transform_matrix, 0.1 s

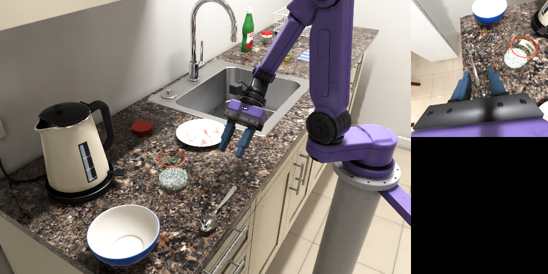R 345 -78 117, 51 48 -71, 70 -71 2, 39. Camera 565 612 624, -18 -82 -54, -98 22 0
matrix: 0.498 0.699 0.513 0.345 0.508 -0.714 0.481 -0.078 0.703 0.021 -0.711 0.117; gripper: 0.039

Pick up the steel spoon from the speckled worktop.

matrix: 0.449 0.747 0.490 0.354 0.512 -0.664 0.544 -0.048 0.732 0.006 -0.681 0.087
